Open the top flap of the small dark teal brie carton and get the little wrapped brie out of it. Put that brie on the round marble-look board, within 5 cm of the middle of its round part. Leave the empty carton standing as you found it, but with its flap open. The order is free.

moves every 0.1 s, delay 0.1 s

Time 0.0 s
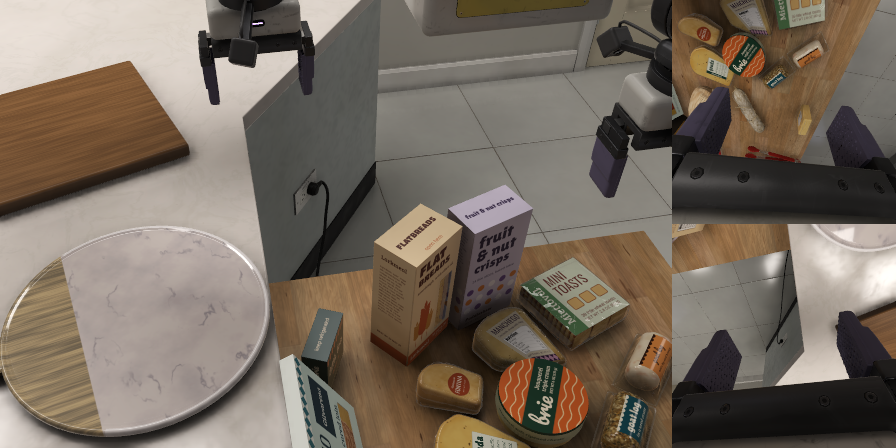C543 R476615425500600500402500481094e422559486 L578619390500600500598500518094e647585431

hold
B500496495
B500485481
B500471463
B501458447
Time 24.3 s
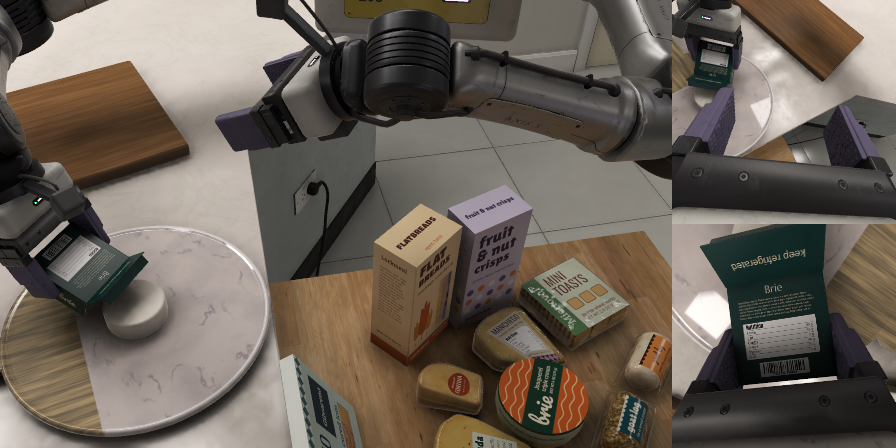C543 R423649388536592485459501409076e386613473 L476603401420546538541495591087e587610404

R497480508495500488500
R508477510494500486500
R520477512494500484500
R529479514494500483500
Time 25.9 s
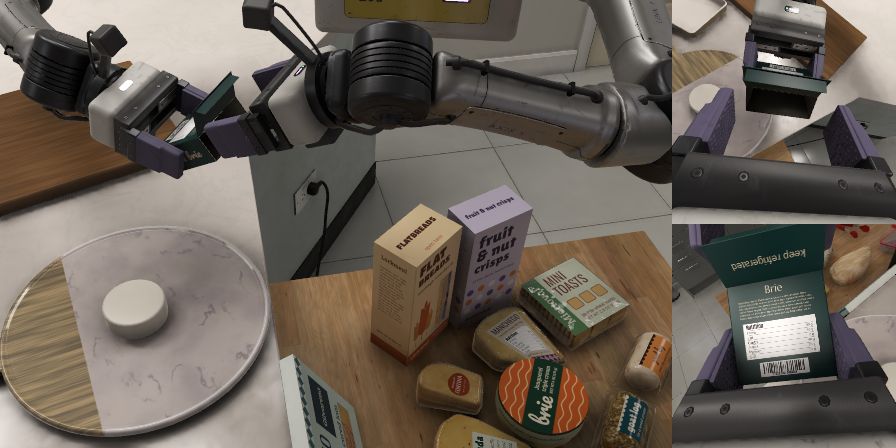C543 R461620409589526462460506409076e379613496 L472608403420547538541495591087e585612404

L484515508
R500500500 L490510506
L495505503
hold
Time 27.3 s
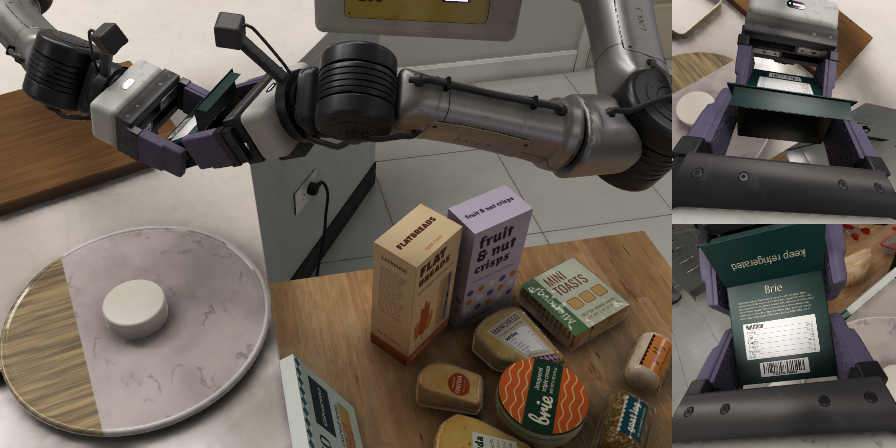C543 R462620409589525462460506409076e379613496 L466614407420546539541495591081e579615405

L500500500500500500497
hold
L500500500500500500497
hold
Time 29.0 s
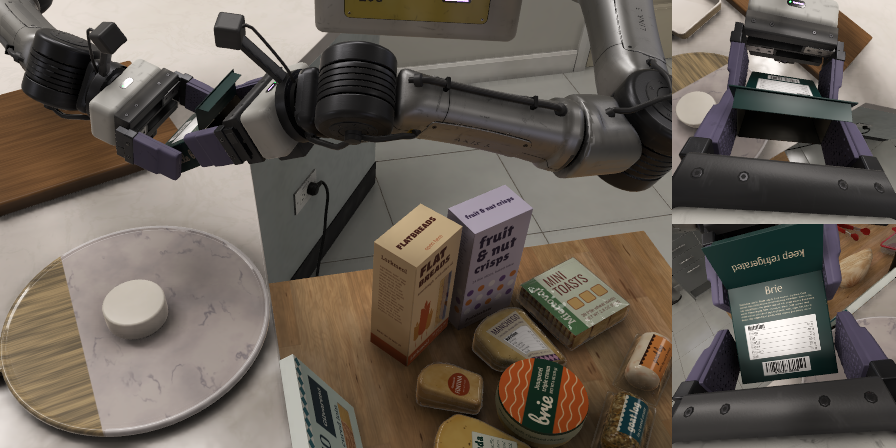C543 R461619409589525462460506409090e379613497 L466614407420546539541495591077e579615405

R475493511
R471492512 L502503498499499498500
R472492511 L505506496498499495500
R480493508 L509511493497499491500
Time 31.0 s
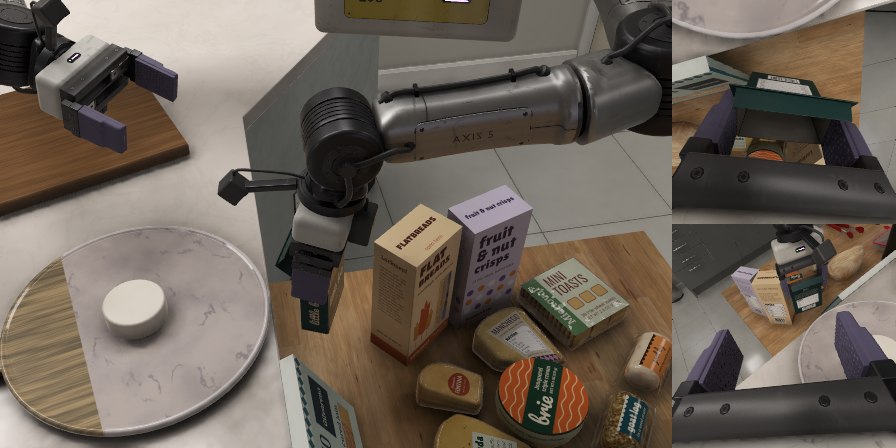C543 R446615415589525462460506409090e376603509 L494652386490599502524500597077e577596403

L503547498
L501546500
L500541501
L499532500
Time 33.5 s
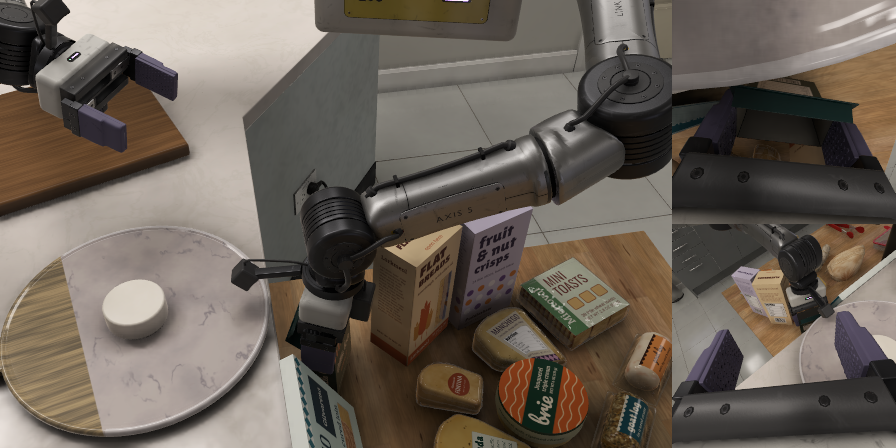C543 R446615415589525462460506409090e376602509 L494678385492600502524500597077e574610405

hold
hold
hold
hold
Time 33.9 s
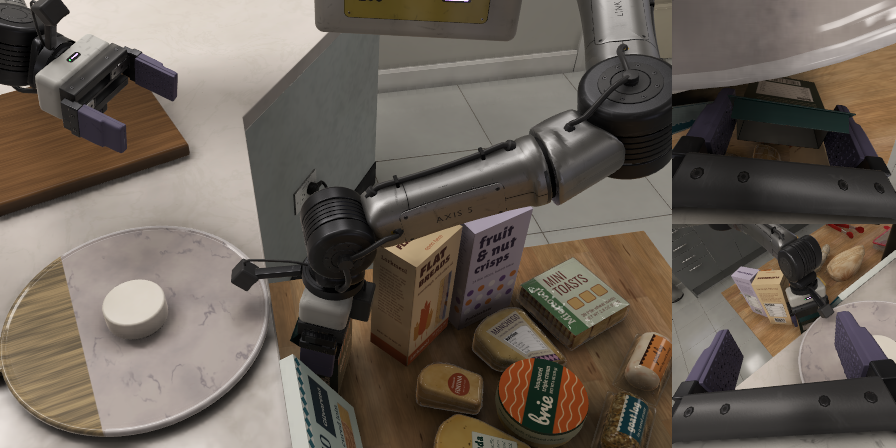C543 R446615415589525462460506409090e376603509 L494678385492600502524500597085e574610405

L500499500
L501495500
L501489500
L500479500
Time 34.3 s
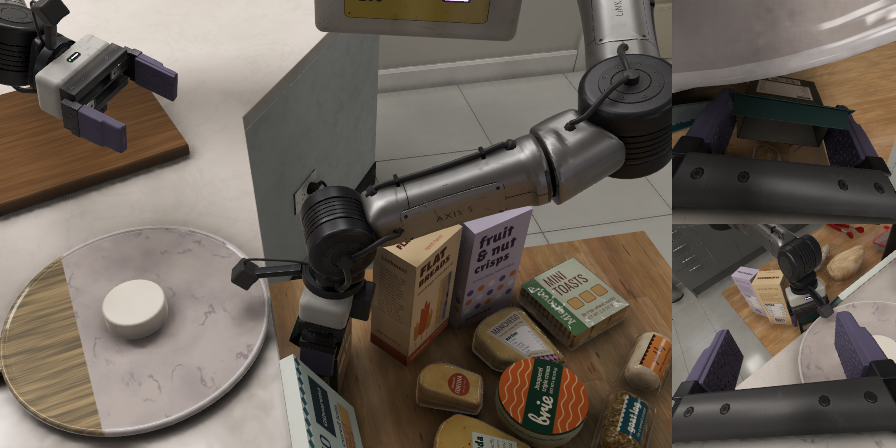C543 R446615415589525462460506409090e376603509 L494677385492600502524500597085e574610405

L500471500
L500463500
L500460499e504476498
L499463500e503476499
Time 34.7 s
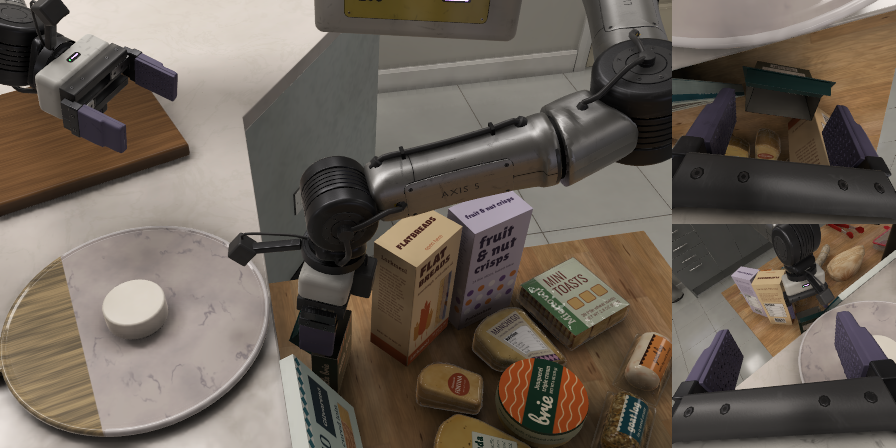C543 R446615415589525462460506409090e376603509 L495666385492600502524500597085e576604404

Re500500500 L499471500
L500480500
L501488501
L500493500
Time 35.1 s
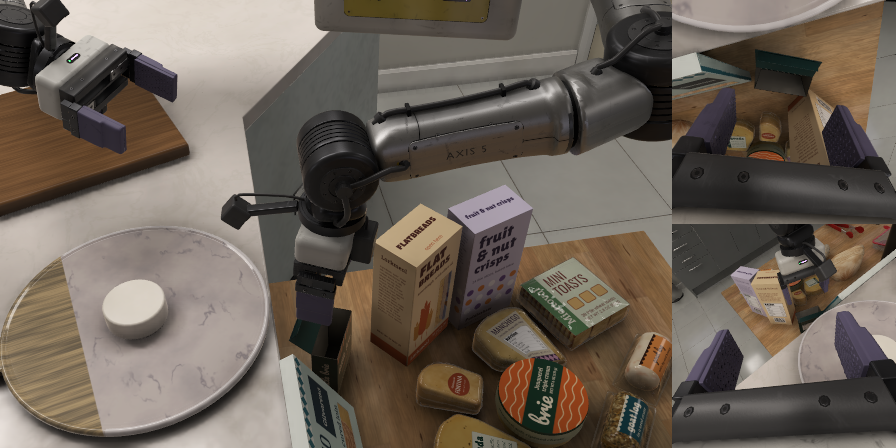C543 R446615415589525462460506409090e376603509 L494653385492600502524500597085e577597403

hold
hold
hold
hold
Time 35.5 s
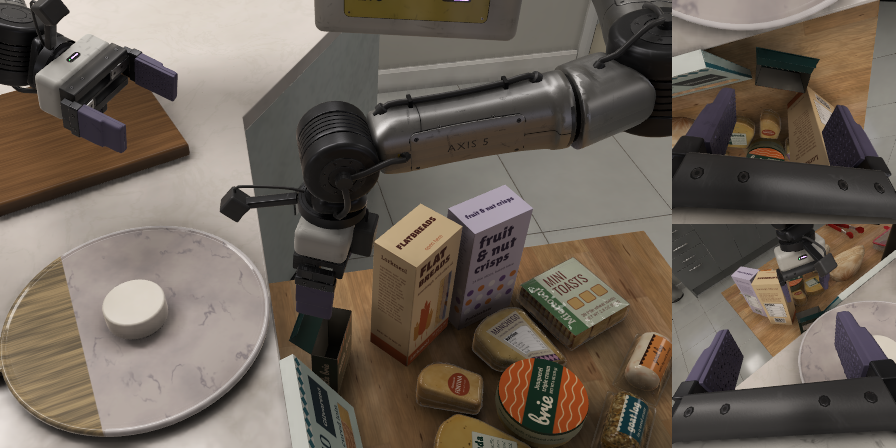C543 R446615415589525462460506409090e376602509 L494651385492600502524500597085e577596403

hold
hold
hold
hold
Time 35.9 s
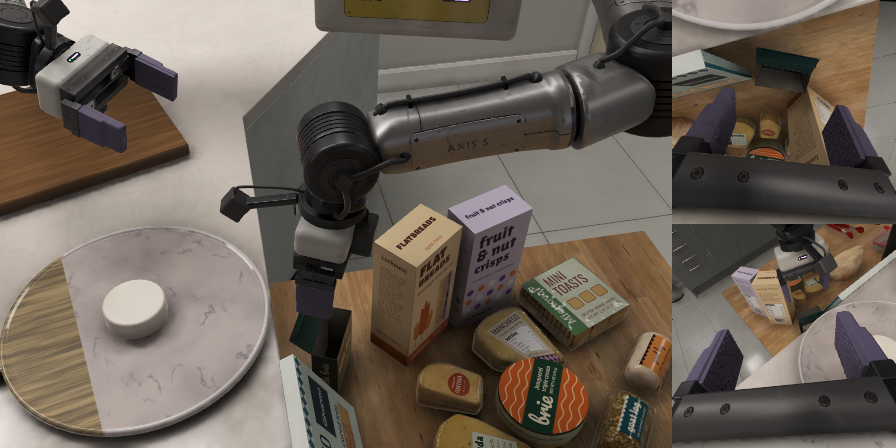C543 R446615415589525462460506409090e376602509 L494651385492600502524500597085e577596403

hold
hold
hold
hold
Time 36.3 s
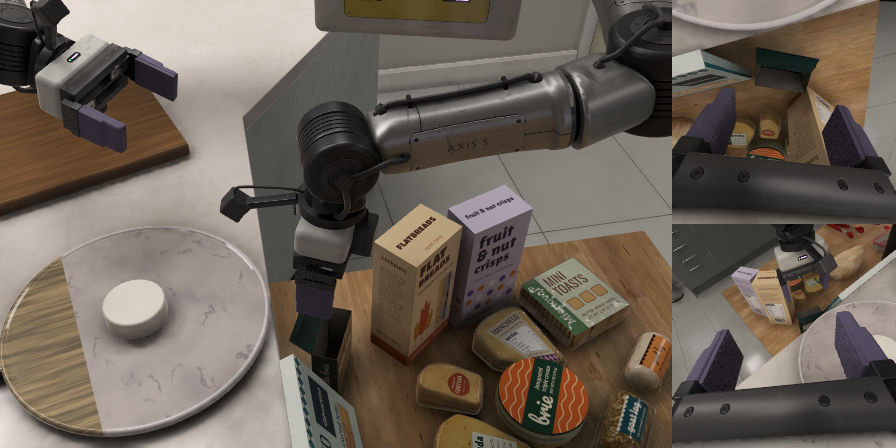C543 R446615415589525462460506409090e376602509 L494652385492600502524500597085e577596403

done
